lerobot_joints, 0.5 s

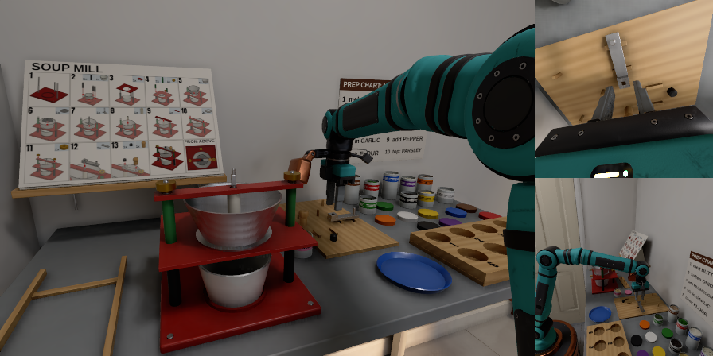R joints 5 14 87 0 79 -103, 797 -69 69, 1 0 -100, -99 -14 -1, 34. Base. Camera 65 265 353, 95 -18 -26, -18 -98 1
{"j1.pos": 5.4, "j2.pos": 14.0, "j3.pos": 86.9, "j4.pos": 0.2, "j5.pos": 78.5, "j6.pos": -103.4, "grip.pos": 31, "forward.pos": 0.0, "left.pos": 0.0, "turn_left.pos": 0.0}

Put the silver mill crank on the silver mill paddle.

{"j1.pos": 5.3, "j2.pos": 14.1, "j3.pos": 87.4, "j4.pos": 0.2, "j5.pos": 78.0, "j6.pos": -103.2, "grip.pos": 31, "forward.pos": 0.1, "left.pos": 0.2, "turn_left.pos": 0.0}
